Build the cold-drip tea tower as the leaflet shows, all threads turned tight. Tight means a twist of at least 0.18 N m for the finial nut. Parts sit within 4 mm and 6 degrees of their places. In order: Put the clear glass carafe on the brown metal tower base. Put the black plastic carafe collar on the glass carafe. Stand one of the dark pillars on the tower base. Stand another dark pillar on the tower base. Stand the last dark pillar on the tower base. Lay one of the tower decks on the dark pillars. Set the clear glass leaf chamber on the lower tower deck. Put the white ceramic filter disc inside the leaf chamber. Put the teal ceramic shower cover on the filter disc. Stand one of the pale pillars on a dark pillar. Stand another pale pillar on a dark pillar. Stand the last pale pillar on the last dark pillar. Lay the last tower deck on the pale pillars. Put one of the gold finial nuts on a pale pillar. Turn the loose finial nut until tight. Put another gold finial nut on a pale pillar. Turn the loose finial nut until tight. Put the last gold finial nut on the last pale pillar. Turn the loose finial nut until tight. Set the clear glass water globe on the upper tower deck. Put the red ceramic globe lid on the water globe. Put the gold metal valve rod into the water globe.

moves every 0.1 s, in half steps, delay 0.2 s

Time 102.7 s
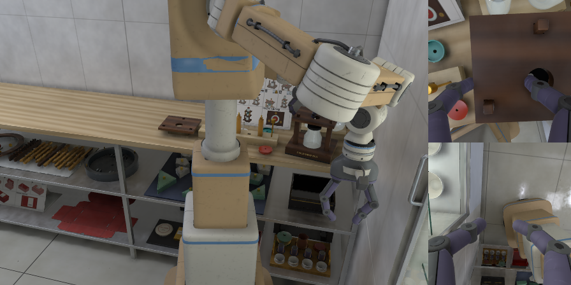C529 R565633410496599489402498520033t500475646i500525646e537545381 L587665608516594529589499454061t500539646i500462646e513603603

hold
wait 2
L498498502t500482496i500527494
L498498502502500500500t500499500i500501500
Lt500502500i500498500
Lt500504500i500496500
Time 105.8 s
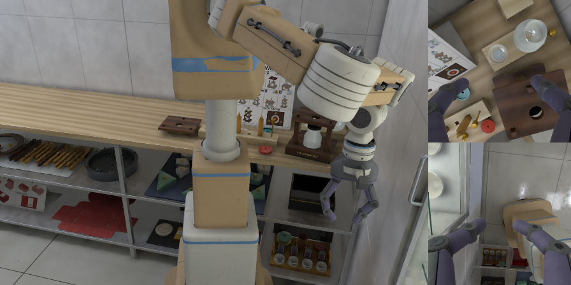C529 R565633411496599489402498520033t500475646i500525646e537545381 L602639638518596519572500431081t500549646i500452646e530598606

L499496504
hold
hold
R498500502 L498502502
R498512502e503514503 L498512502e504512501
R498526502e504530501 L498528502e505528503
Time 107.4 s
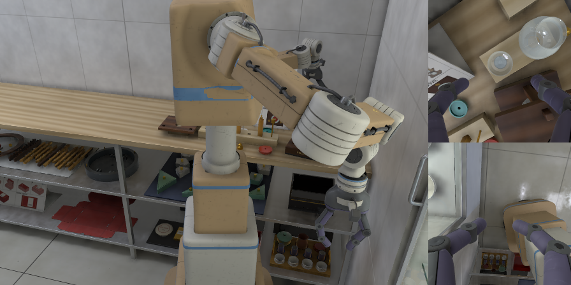C529 R565655411496599489402498520033t500475646i500525646e537567382 L603659641518597519571500430081t500549646i500452646e532618606

R498524500e502536500 L498524502e507536508
R498510502 L498512500e507520508
L498502500e505504503
hold
hold
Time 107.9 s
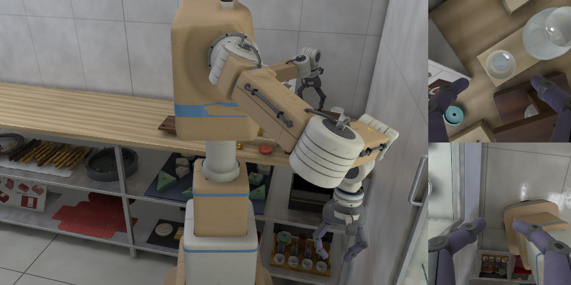C529 R565662411496599489402499520033t500475646i500525646e537574381 L603666641518596519571500430081t500549646i500452646e533625608

hold
Lt500497500i500503500
L498500500500502500500t500492500i500512500
Lt500497500i500503500
Lt500489500i500515499
Lt500502500i500496500
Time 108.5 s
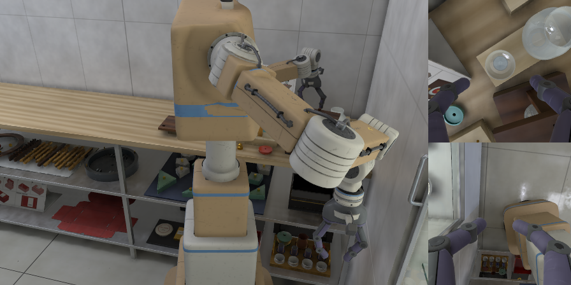C529 R565662411496599489402498520033t500475646i500525646e537574381 L603667641518596519571500429071t500544646i500457646e533625607

hold
hold
hold
hold
L496498499
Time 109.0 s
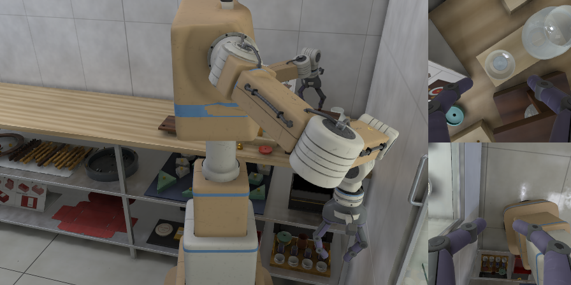C529 R565662411496599489402498520033t500475646i500525646e537574381 L603667641518596519571500429074t500545646i500455646e533625607

hold
hold
hold
L505522507t500496500i500506500
L510548512498498500500t500485499i500521498
L512562513t500493500i500510500
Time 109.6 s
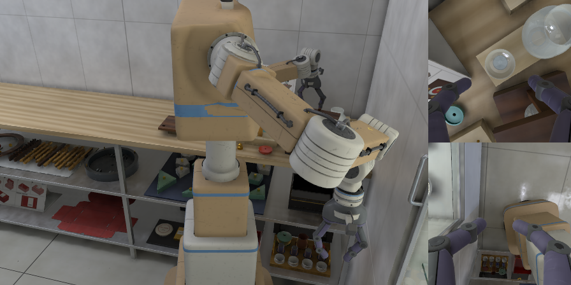C529 R565662411496599489402498520033t500475646i500525646e537574381 L603667641518596519571500429074t500545646i500455646e533625606

L510560510500500500500t500501500i500498500
L508554510
L505540507
L501520504
hold
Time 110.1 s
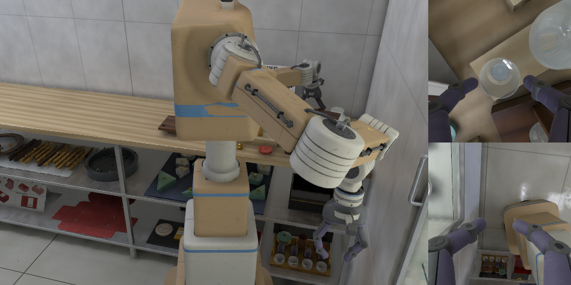C529 R565662411496599489402498520033t500475646i500525646e537574381 L606682644518597518571500430064t500541646i500461646e539624600

hold
hold
Lt500495500i500505500
hold
Lt500495500i500505500
Lt500495500i500505500
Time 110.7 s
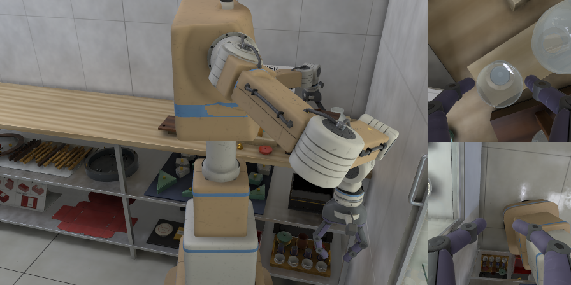C529 R565662411496599489402498520033t500475646i500525646e537574381 L607684644518597518571500430060t500538646i500462646e539624600

Lt500495500i500505500
Li500505500
Lt500498500
Lt500492499i500513498
Lt500486497i500521495
Lt500484496i500523494
Lt500483496i500524494e511494496
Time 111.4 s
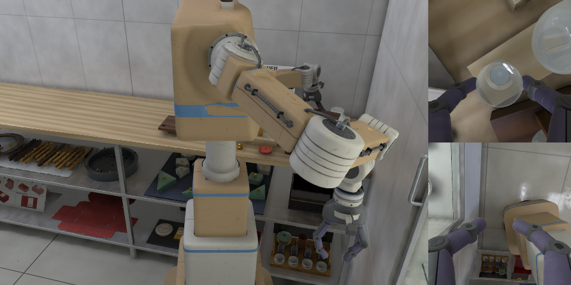C529 R565662411496599489402498520033t500475646i500525646e537574381 L607684644518597518571500430051t500534646i500467647e539624600

Lt500483496e523488487
Le535482481
L498498502e540478478
Le544474479
Le544470479
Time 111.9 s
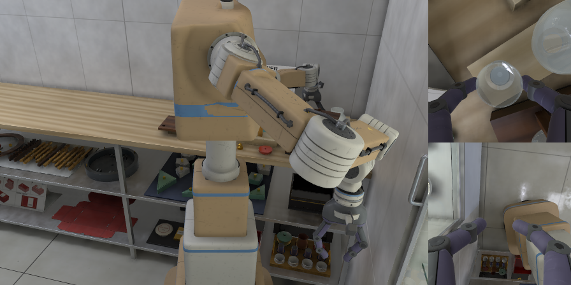C529 R565662411496599489402498520033t500475646i500525646e537574381 L607684644519597518571499430050t500533646i500467646e544621596

Le546466479
Le545462481
Le542460485
Le539460488
Le539458488
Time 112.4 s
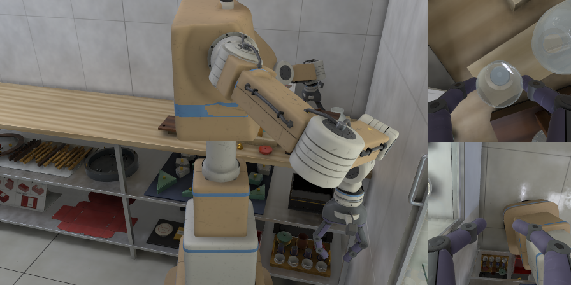C529 R565662411496599489402498520033t500475646i500525646e537574381 L607684644518597518571500430050t500533646i500467646e555613591

Le539458492
Le534458495
Le533456499
Le530454503
Le527454506
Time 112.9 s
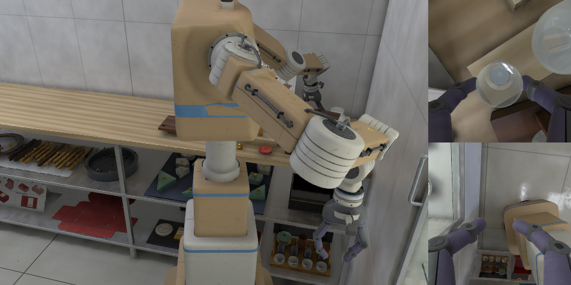C529 R565662411496599489402498520033t500475646i500525646e537574381 L607684644518597518571500430050t500533646i500467646e564603588

Le525454509
L496498501e524454511
Le522454513
L496486499e520456511
L496466499
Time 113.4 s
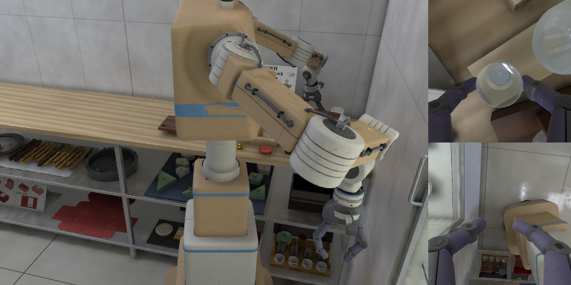C529 R565662411496599489402498520033t500475646i500525646e537574381 L607684644518597518571500430050t500533646i500467646e570591589

L498448500
L498440500
L497438497500504500500
L495442493498510502500
L495432487498520502500
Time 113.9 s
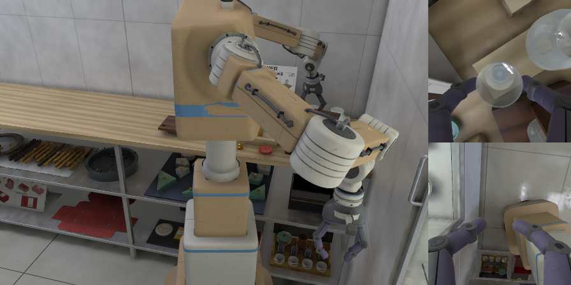C529 R565662411496599489402498520033t500475646i500525646e537574381 L606672644519597518570500429050t500533646i500467646e574582586

L493418478500532500500
L492404472500540500500e511440480
L490396469500544500500e511416488
L491398467500544502500e508402492
L491402467500544502500e500396492
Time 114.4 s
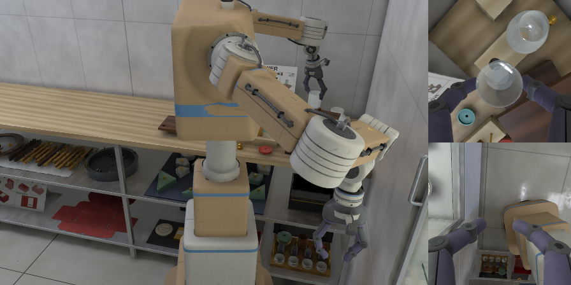C529 R565662411496599489402498520033t500475646i500525646e537574381 L605651638523596512548500412050t500533646i500467646e576568580

L489420459498542502500e493406492
L486440444498544502500e488418481
L482466431500542502500e485438468
L483488420500540500500e483454457
L481510418498538500500e485470464
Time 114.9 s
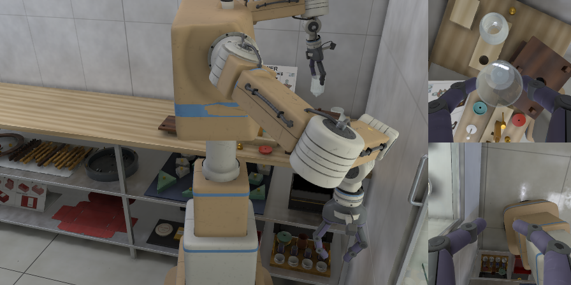C529 R565662411496599489402498520033t500475646i500525646e537574381 L603633624526597503510500401050t500533646i500467646e574546575

L482526422498536502500e488482469
L484538435500532502500e492490480
L487548446500528500500e496498489
L492546463500520500500e501502504
L493540484500510500500e506512510
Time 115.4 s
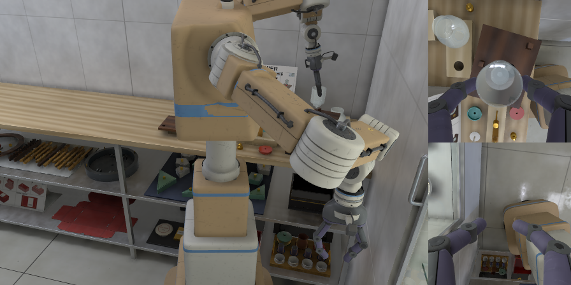C529 R565662411496599489402498520033t500475646i500525646e537574381 L599641605525597495480500402050t500533646i500467646e571541567

L495526495498504500500e507514508
R498498502 L496512499e503508503
L498500502500500500500
L497496503
hold
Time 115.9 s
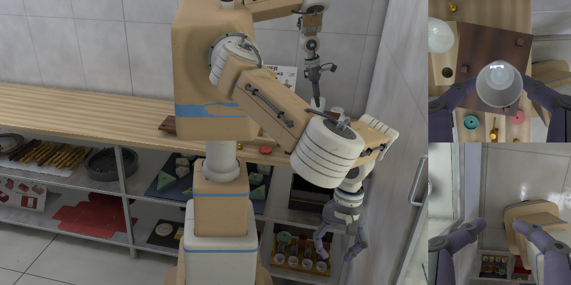C529 R565662411496599489402498520033t500475646i500525646e537574381 L599647602525597493475500403050t500533646i500467646e572543568

hold
hold
L499498506
hold
hold
hold
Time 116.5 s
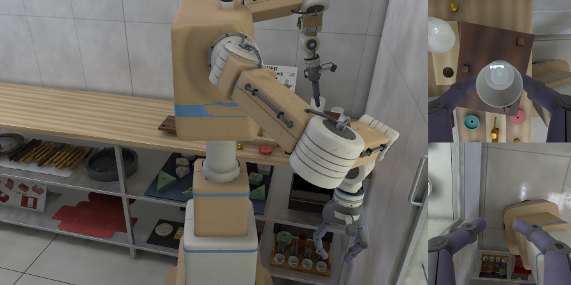C529 R565662410496599489402498520033t500475646i500525646e537574381 L599647603525597493475500403050t500533646i500467646e572543569

L496500501
L496504499
L496508499500500498500
L498510502
L497510503
L498508502500500500500
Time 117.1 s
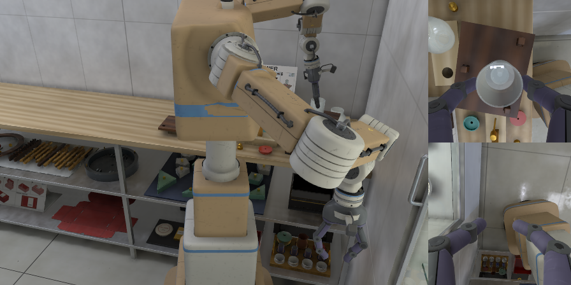C529 R565662410496599489402498520033t500475646i500525646e537574381 L598649602525597494475500403050t500533646i500467646e572545568

L498508502
L498510502
L498510502
L498510502
L498506502
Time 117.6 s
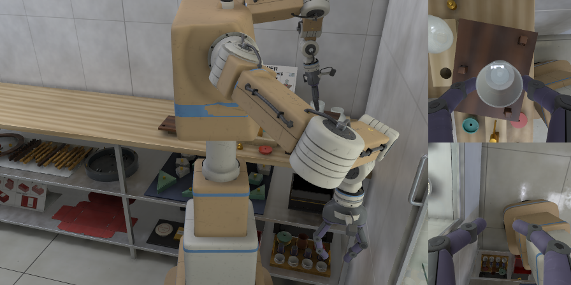C529 R565662410496599489402498520033t500475646i500525646e537574381 L599652603525597494475500403050t500533646i500467646e573547569

L498498502
hold
hold
hold
hold
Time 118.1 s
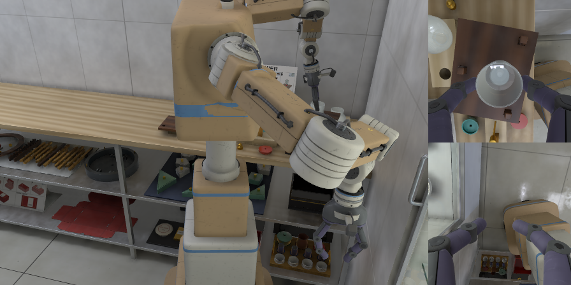C529 R565662410496599489402498520033t500475646i500525646e537574381 L599652602525597494475500403050t500533646i500467646e573547569

hold
Lt500486497i500521495
Lt500494499i500509499
Lt500501500i500499500
Lt500503500i500497500
Lt500505500i500496500
Lt500509500i500491500
Li500493500
Lt500505500
Lt500501500
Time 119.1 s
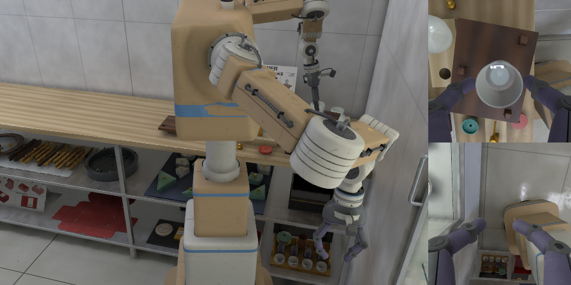C529 R565662411496599489402498520033t500475646i500525646e537574381 L599652602525597494475500403067t500542646i500459647e573547569

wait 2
L497496503
hold
L493484503
L489468504
L485454503
L485446505
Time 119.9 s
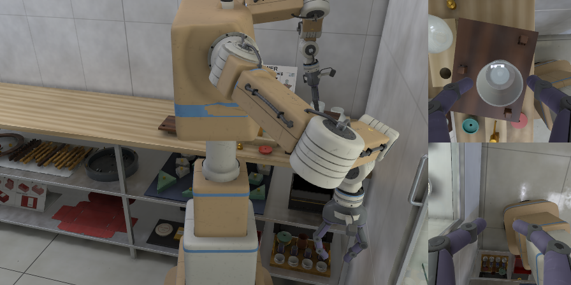C529 R565662411496599489402498520033t500475646i500525646e537574381 L598650603525597494475501403069t500543646i500457647e572545568

L485448505e485454501
L486456507e486450509
L489472506e490466510
Le496486507
L498496502
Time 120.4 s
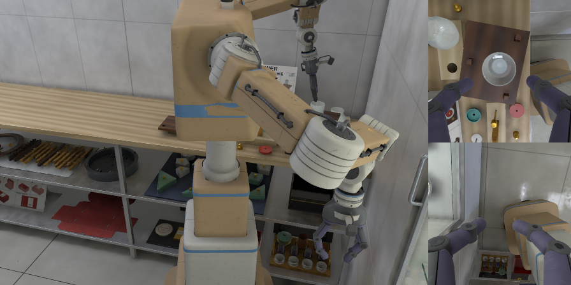C529 R565662410496599489402498520033t500475646i500525646e537574381 L595638603526596494475501403069t500543646i500457647e569534569

hold
hold
hold
R498494502 L497496503
R498486502e503490503 L497488503e500492498
R498470502e503474503 L498474502e500478498
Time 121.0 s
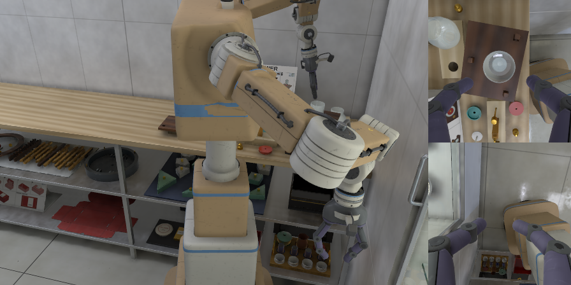C529 R565662410496599489402498520033t500475646i500525646e537574381 L595638603525597494475501403069t500543646i500457647e569533569

R497456503e503462503 L498458502e500462498
R497446503e502456500 L498448502e498454498
R497446503e502454500 L497446503e498452498
R498450502e504456501 L497452503e500456500
R498454502e503458503 L498456502e500458500
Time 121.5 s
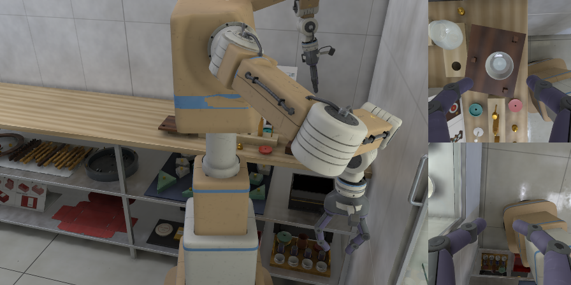C529 R565653411496599489402499520033t500475646i500525646e537564381 L595628603525597494475501403069t500543646i500457647e568524568

R500456502e503460503 L498456502e500460500
R498456502e503460503 L498456502e500462500
R498456502e503460503 L497458503e502462500
R498456502e503458503 L497458503e502460500
R497456503e503460503 L498458502e502460500
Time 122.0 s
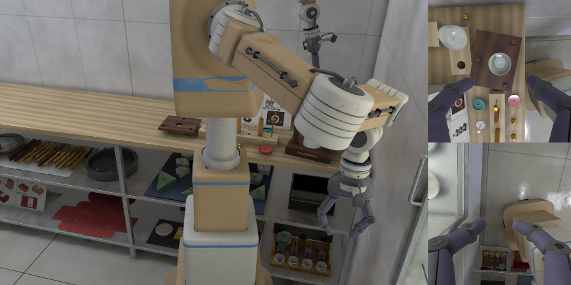C529 R565641410496599489402498520033t500475646i500525646e537553381 L595617603525597494475501403069t500543646i500457647e568512568

R497460503e503460503 L498462502e504462501
R498476502e503474503 L498478502e504476501
hold
hold
L497496503
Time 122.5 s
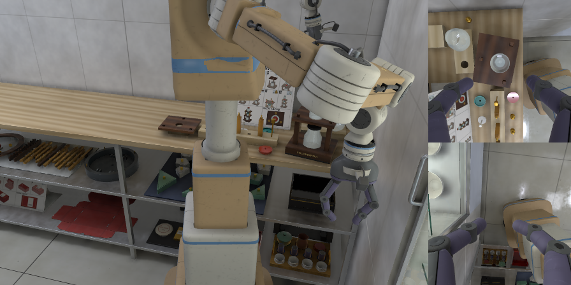C529 R565633410496599489402498520033t500475646i500525646e537545381 L595609603525597494475501403069t500543646i500457647e569505569

hold
L495496503
R497496503 Le499494504
Le497482516
Le494472527
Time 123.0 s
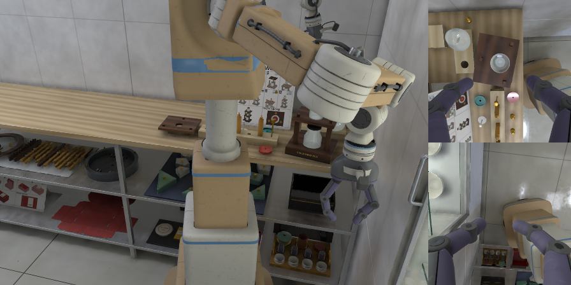C529 R565633410496599489402498520033t500475646i500525646e537545381 L595609603525597494475501403069t500543646i500457647e569504569

Le492470529
hold
hold
hold
B500500501
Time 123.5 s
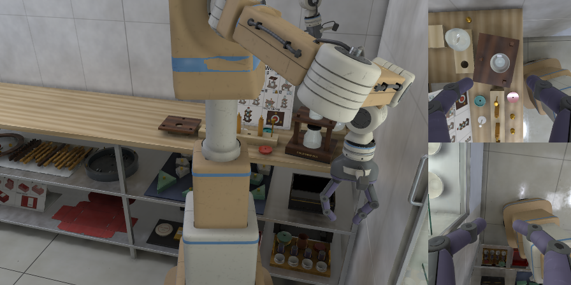C529 R565633411496599489402498520033t500475646i500525646e537545381 L595609604525597494475500403069t500543646i500457647e567499574

B497500509
B492499525
B486499542
B482498556
B479498564
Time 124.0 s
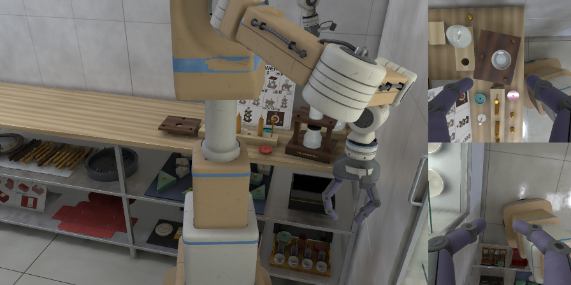C529 R568634413497599489401498515033t500475646i500525646e543545384 L589609607525597495480501402069t500543646i500457647e560499578

B477498569
B478498566
B481498560
B486498545
B490499530
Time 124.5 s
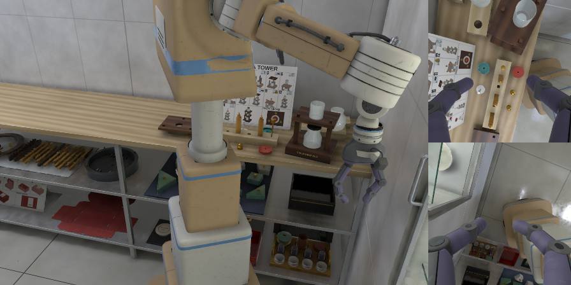C529 R578633431499599488400498492033t500475646i500525646e561545396 L553609624526597501503500400069t500543646i500457647e533499589

B495500513
hold
hold
hold
hold
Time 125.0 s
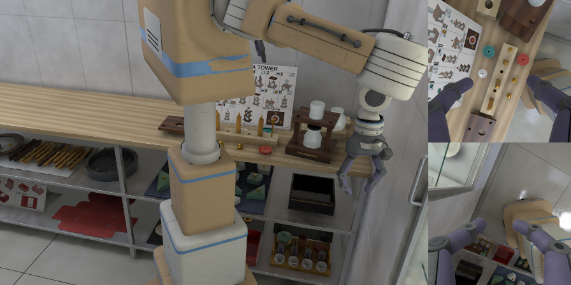C529 R581633436500599488401498485033t500475646i500525646e565545399 L542609627526597503510500400069t500543646i500457647e527499590

hold
L497498505
L509498520503498495500
L523498546508494488500e509524513
L536498573512490481500e514538519
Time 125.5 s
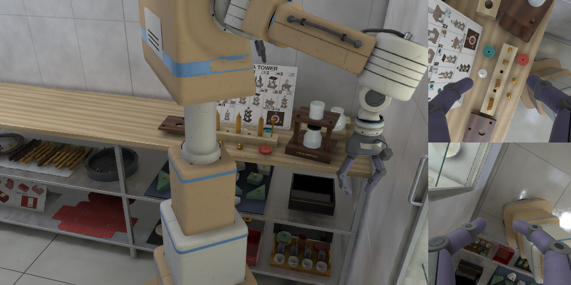C529 R581633436500599488401498485033t500475646i500525646e565545399 L543609628526596503510501400069t500543646i500457647e527499591

L548494599515490476500e517554530
L554488615517492470500e517568537
L557484622519496467500e515582543
L557484615519500467500e512592541
L554484601518508469500e506604542
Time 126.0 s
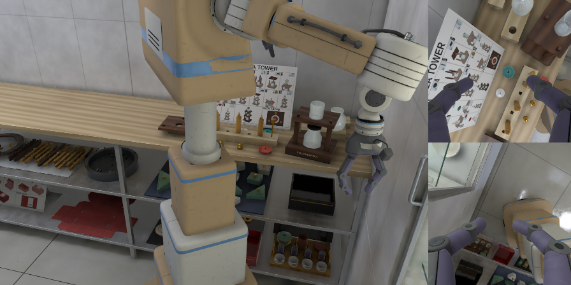C529 R581633436500599488401498485033t500475646i500525646e565545399 L556607651543589517518509402069t500543646i500457647e530514599

L543482585519514474500e500606533
L538478567523520479500e493606522
L536482537522528483500e492600512
L535494508524538489500e487596506
L529506492532552499500e481592504
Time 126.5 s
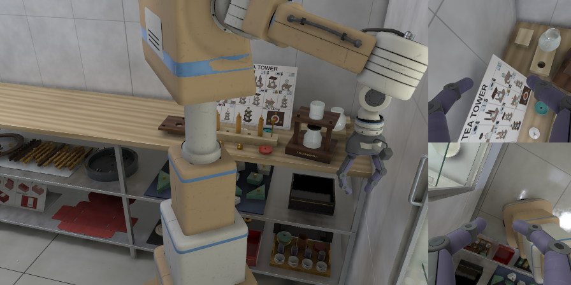C529 R581633436500599488401498485033t500475646i500525646e565544399 L569602674563574524510522403069t500543646i500457647e530539607

L522512481539564506500e479582503
L517522466541570510500e477574499
L511532453534566510500e477566495
L507538445524560511500e480556494
L499538445515550510500e482542495
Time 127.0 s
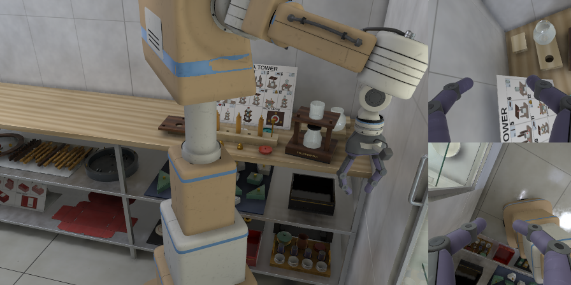C529 R581633436500599488401498485033t500475646i500525646e565544399 L576606669569572510462548421069t500543646i500457647e525560607

L495534452509540508500e485532498
L494524465506528506500
L494512480
L495502492500504500500
hold
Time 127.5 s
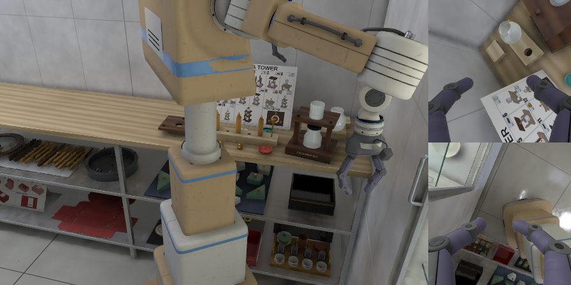C529 R581633436500599488401498485033t500475646i500525646e565545399 L577615657564577493433551446069t500543646i500457647e521568606

L494496501
hold
hold
L496494502504504500500
L500488507511508502500
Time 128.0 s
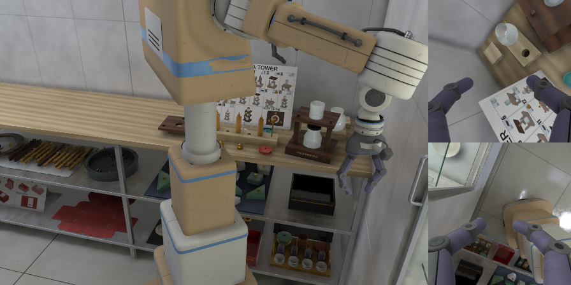C529 R581633436500599488401498485033t500475646i500525646e565545399 L577616657564577493432551447069t500543646i500457647e521568606

L503480514518514505500
L507472519526520507500e501494506
L511466524536528511500e500496504
L516460527545534512500e500494504
L522452526550540515500e503492507
